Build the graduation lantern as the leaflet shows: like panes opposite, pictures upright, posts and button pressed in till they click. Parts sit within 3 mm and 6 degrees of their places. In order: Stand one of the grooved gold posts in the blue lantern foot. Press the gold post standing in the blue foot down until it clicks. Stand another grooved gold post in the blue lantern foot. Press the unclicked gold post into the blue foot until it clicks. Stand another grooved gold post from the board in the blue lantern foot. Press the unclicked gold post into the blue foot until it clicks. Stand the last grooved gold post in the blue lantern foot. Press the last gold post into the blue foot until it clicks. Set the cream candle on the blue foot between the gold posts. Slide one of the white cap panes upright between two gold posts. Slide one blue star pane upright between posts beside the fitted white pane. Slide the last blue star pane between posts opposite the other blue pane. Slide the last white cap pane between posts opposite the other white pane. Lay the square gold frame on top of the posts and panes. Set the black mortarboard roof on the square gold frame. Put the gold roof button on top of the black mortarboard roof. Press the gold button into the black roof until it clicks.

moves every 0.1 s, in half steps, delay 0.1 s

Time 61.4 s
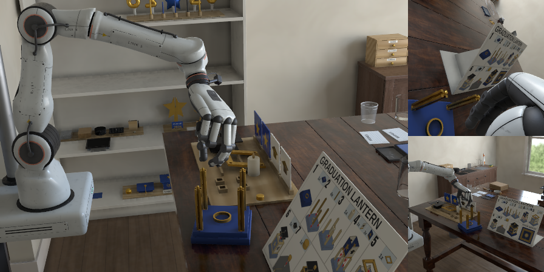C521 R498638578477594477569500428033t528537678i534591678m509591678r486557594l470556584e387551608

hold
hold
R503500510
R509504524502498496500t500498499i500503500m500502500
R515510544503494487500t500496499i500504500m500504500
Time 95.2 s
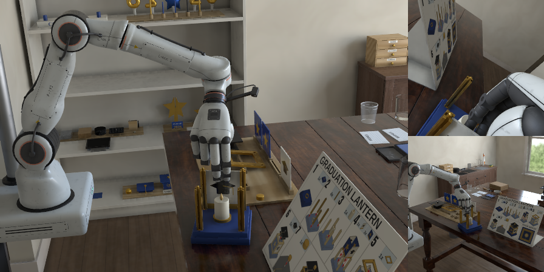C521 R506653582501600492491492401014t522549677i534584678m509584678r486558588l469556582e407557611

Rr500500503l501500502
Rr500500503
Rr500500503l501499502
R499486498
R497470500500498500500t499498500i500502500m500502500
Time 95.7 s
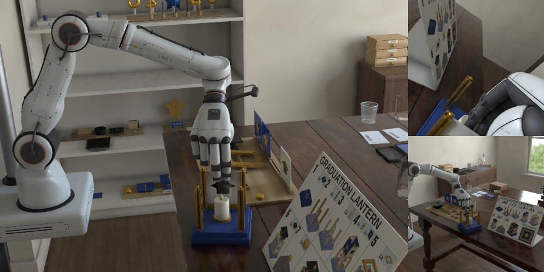C521 R507652582501600492491492401014t522549677i534584678m509584678r486557593l470555585e407557611

R501448507502494499500r500500501
R503436520502490499500
R515448547501482494500t500499500
R522474572501472492500
R523492579501468489500
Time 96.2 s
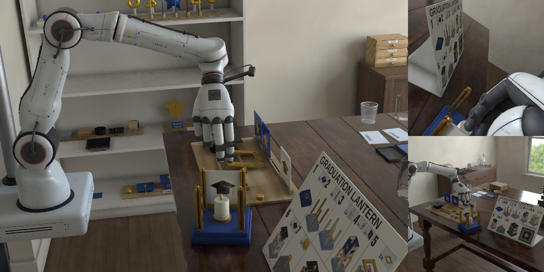C521 R510640592506600493505492400018t521547677i534586678m509586678r486557594l470555585e401554612

R520500573502468486500
R520504566500466484500
R519504562500466484500
R518504560500466487500
R518504560498466491500
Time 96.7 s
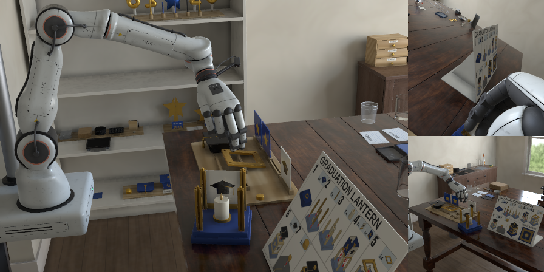C521 R517640611520598495535489407018t521547677i534586678m509586678r486557594l470555585e394552614

R519504559496464495500
R521502558496464498500
R520502556496464501500
R518502557494464499500
R517504556494466499500
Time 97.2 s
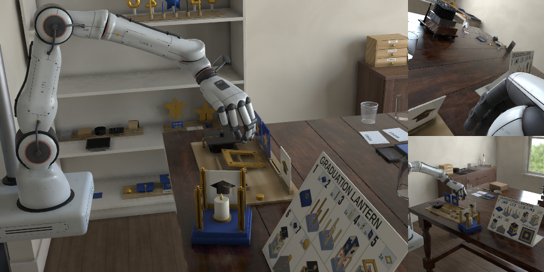C521 R523641627522598497564483425018t521547677i534586678m509586678r486557594l470555585e393552616

R518504555493464501500
R521504555493464501500
R518504555494464499500
R518502555493466498500
R518500555493466498500
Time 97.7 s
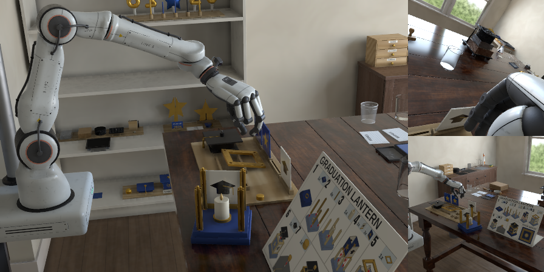C521 R529642642522598496584479451018t521547677i534586678m509586678r486557594l470555585e395553618

R519502559492464499500
R520504556490466500500
R521504558487468506500
R521502558483472508500
R519502559482474509500
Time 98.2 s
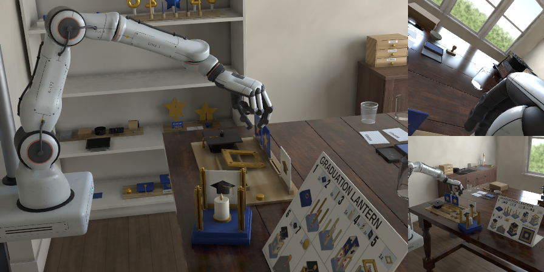C521 R535643659519597489596479482018t521547677i534586678m509586678r486557594l470555585e402556623

R520502556482476512500
R521502558480476513500
R522504559479478512500
R520504563478480510500
R521504565479482509500
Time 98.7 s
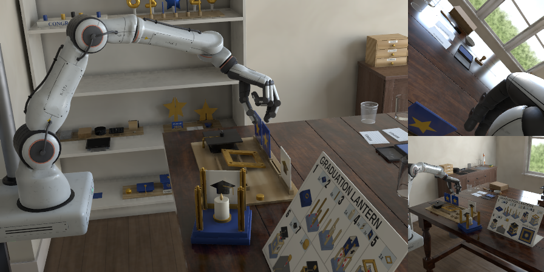C521 R541645674511595472599490506018t521547677i534586678m509586678r486557594l470555585e414565633

R520510561483484508500
R517516550488486504500
R509522531496490501500
R503520510
R499512498502498499500
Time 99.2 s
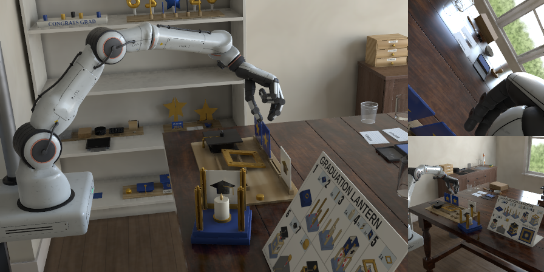C521 R545650686510592463599496517018t521547677i534586678m509586678r486557594l470555585e422574642

hold
R497498497
hold
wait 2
R499496496
hold
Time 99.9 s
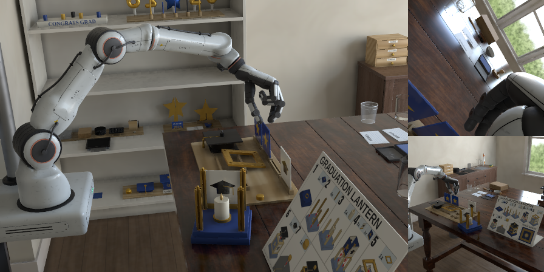C521 R545650686510593464598496517018t521547677i534586678m509586678r486557594l470555585e422574642

hold
hold
R497506497
R499516498
R499528498500502500500
R499534498t500504500i500496500m500498500
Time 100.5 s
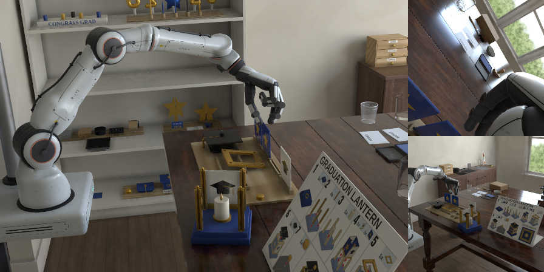C521 R546653686510593464598496517018t521547677i534586678m509586678r486557594l470555585e423575642

R499530498t500504499i500498499m500499500
R497522497t501507498i499496499m500497499r500500497l500501497
R497510497t500500499i500499500m500501500r500499500l500501500
Rt500502500i500498500m500499500r500500499l500500499
Rt500505499i500497499m500498499r500501497l500500498
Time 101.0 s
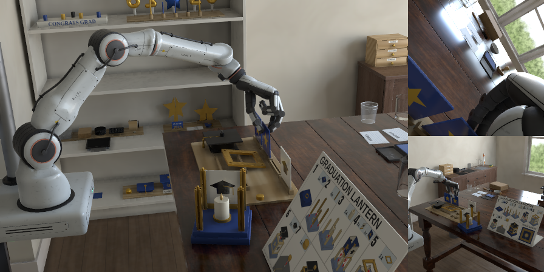C521 R546659686510593463599496516011t522552675i533583678m509584677r486557593l470556584e424576643

Rt500498501i500498500m500499500r500500501l500500501
Rt500501501i500497501m500496501
Rm500497501
Rt500503500i500495500m500496500
Rt500504500i500494500m500495500
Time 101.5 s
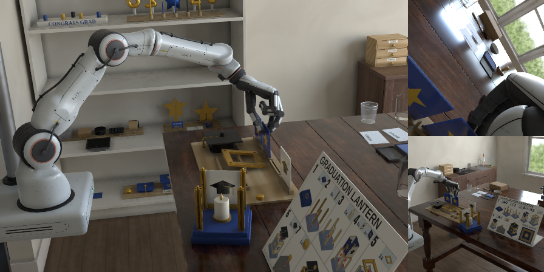C521 R546659686510593463599496516005t522554677i534579679m509580678r486557594l470556585e424576643

Rt500504500m500495500
Rt500499500i500499499m500495500
Rt500504498i499496498m500500499l501500499
Rt500508497i499495498m500499498r500501497l501500497
Rt501513496i499494498m499498498r500500496l501500496
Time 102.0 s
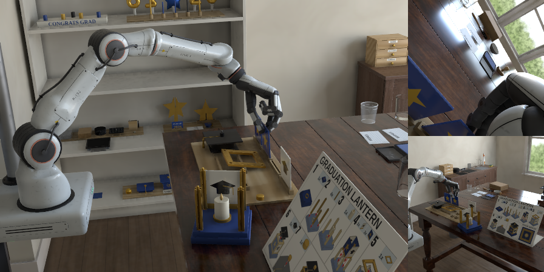C521 R546659686510593463599496516001t522553677i534576678m509576678r486557594l470556585e424576643

R497496497t501511497r500500496
R497486497r500500496l501501496
R499474498r500500496
R499468498r500500496l501501497
R499472498r500501496l500501497
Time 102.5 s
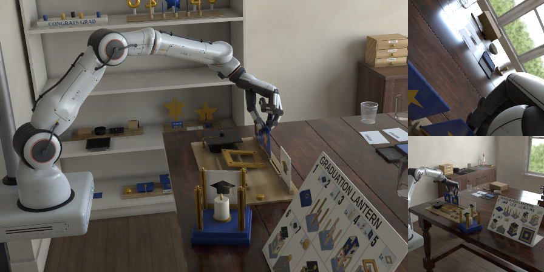C521 R546656686510593463599496516000t522555676i534576678m508577677r486557587l471557579e423575642

R497482497
Ri498494498m500496498r499501496l500501497
hold
R499498498r499501497l500501497
hold
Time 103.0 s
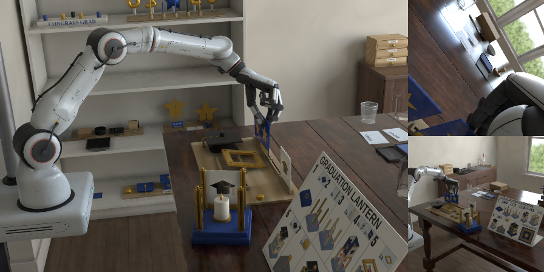C521 R546653685510593463599496516000t521555676i534575678m509577678r486558582l470558574e423575642

hold
R494492487502500499500r500502499l500501499
R491486469502500496500
R483478447507500492500
R479474429512500490500r499502499
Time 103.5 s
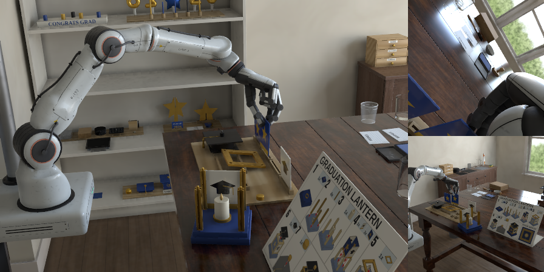C521 R545652682512593464598494516000t521555676i534575678m509577678r486560580l469560572e419569638

R474468416518498488500
R471466410522498485500
R470466406525498483500
R470466406523500484500
R469466401520502487500
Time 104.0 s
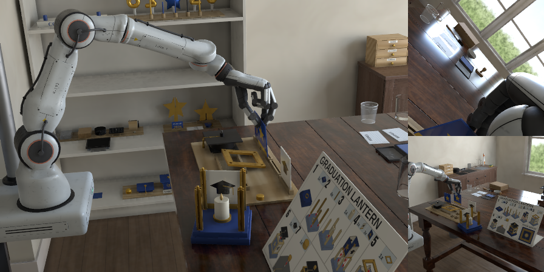C521 R538643659526595483596476516000t521555676i534575678m509577678r485561579l469560572e399554619

R468464400515504490500
R470464399508506494500
R471464400502510496500
R471464403499512498500
R471462403499512498500
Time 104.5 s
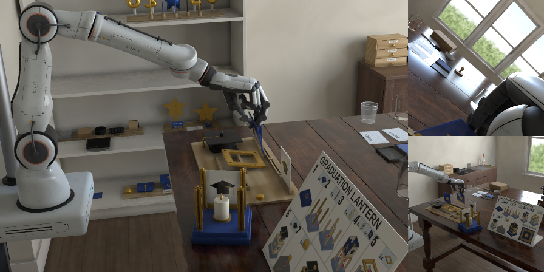C521 R530634633534594491594467508000t521555676i534575678m509577678r485561579l469560572e381550609

R471462400497512497500
R471462400496512498500
R472464404494512499500
R472464404493514501500
R473464406487516503500
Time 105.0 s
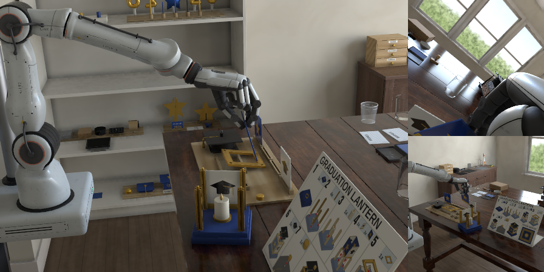C521 R522624606536592486593464498000t521555676i534575678m509577678r485561579l469560572e367549607

R473464406481516502500
R473464406478518502500
R472466407478516502500
R474476408480514501500
R478494418484512500500
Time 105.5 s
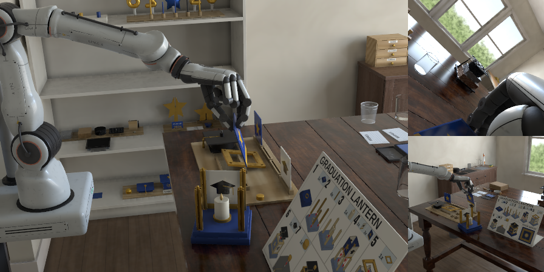C521 R514615579532589467593463490000t521555676i534575678m509577678r485561579l469560572e361550608

R485516443
R491530469494504499500
R496530488
R500518497
R500508500
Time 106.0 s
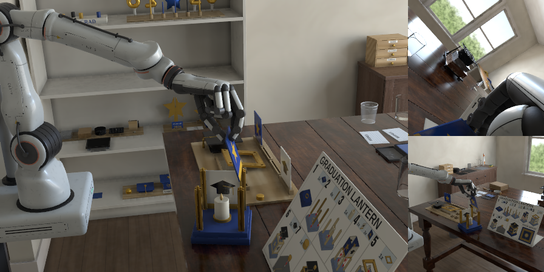C521 R511620568531587460592462488000t521555676i534575678m509577678r485561579l469560572e361550609

hold
hold
hold
hold
hold
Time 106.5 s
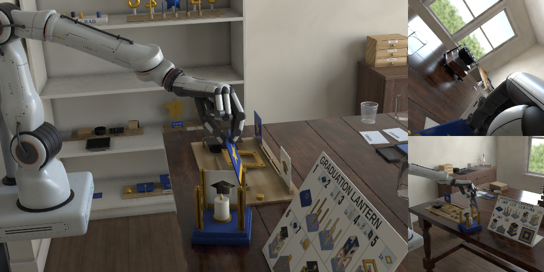C521 R511621568530586460592462488000t521555676i534575678m509577678r485561579l469560572e361550609

R500500500
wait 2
R498498501
hold
R500500500
R501508502499500498500
R501514502
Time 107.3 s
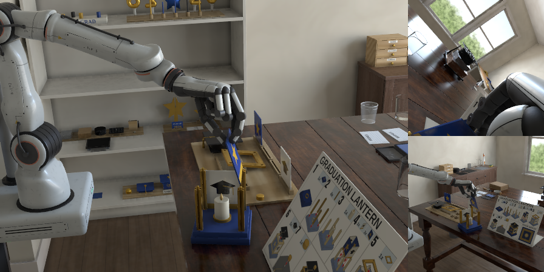C521 R511621569530586460592462488000t521555676i534575678m509577678r485561579l469560572e362550608

R500516503
R500510500498500501500
R507504497500500510500
R517498496501500517500
R524496498502500522500
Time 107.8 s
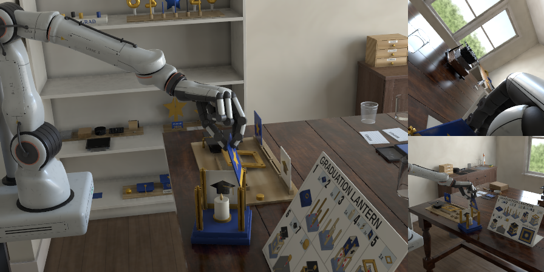C521 R512624569527587460593466488000t521555676i534575678m509577678r485561579l469560572e366549608

R527496499503500526500
R529498497503498526500
R524502498502498522500
R517502499501498514500
hold
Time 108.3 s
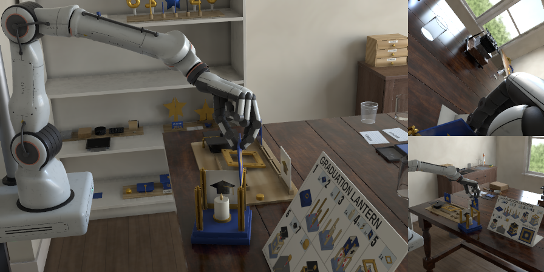C521 R519625568507592462599488488000t521555676i534575678m509577678r485561579l469560572e381550606

R500498500500500500500
hold
R497498500
hold
hold
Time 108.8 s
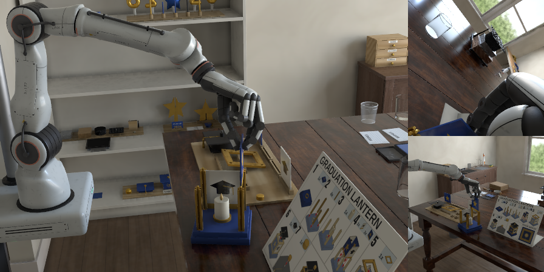C521 R519625568505592462599489488000t521555676i534575678m509577678r485561579l469560572e381550606

hold
R497498500
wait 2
R497510500
R497524500
R499548498
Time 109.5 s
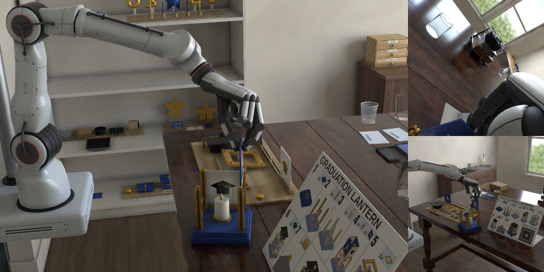C521 R519627568506592462599489488000t521555676i534575678m509577678r485561579l469560572e382550606

R499566498
R499576498
R497576500500500500500
R496566498
R497552500
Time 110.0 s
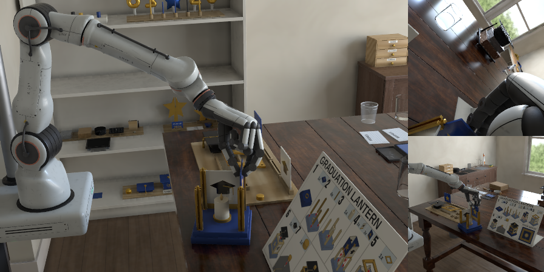C521 R519647568505592462599490488000t521555676i534575678m509577678r485561579l469560572e388551605

R497532500
R497522500t501508498i499496499m500497499
R497510500t500503499i500499499m500499499
Rt500499500i500501500m500501500
R497500500t500498500i500501500m500501500
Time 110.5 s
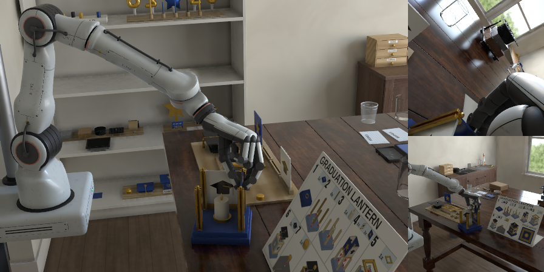C521 R519653568505592462599490489001t521555676i534576678m509578678r485561579l469560572e390551605

Rt500498500i500502500m500502500
Rt500497500i500502500m500502500
Rt500495500i500507500m500505500r500499502l500499502
Rt500496500r500500505l500500504
Rr500498505l500498505
Rr500497509l502497508
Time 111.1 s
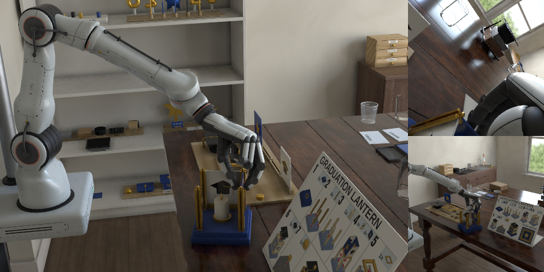C521 R519653568505592462599490489013t521549677i534583678m509583678r485560583l468559575e390551605

Rl501498505
Rr500501505
Rr500500503l500500502
Rr500500503
hold
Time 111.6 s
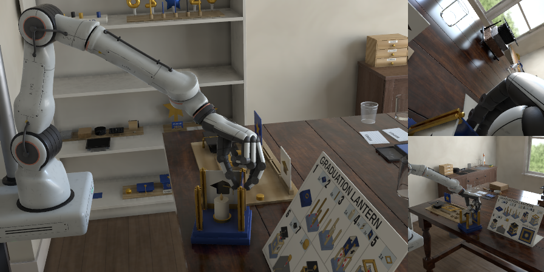C521 R519653568505592462599490489014t521549676i534584679m509584678r486558593l469557583e390551605

Rr500499502l501499501
R499488498l501499501
R498474501l501499501
R499452506503500500500l501500501
R501436514t500498500i500502499m500502500
R504444546506498498500
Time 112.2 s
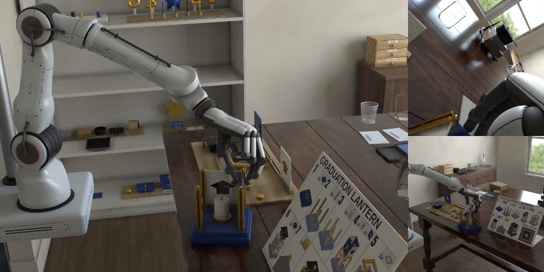C521 R519646569505593463599490488014t521549676i534584679m509584678r486557594l470555584e386550605

R508464581512496496500m500502500
R512484598515492496500
R512496601516492495500
R511502599519492492500
R512504601519490492500
